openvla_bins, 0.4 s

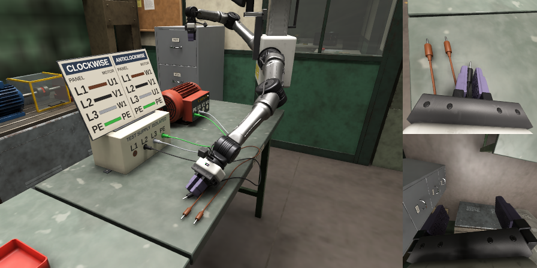R -68 -687 1813, 0 91 41, -12 41 -90, 94. L -26 177 801, -64 72 -26, -64 -31 70, 14. Camera 1374, 0 -91 -41

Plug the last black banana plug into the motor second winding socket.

128 128 128 128 128 128 255 128 128 128 128 128 128 1
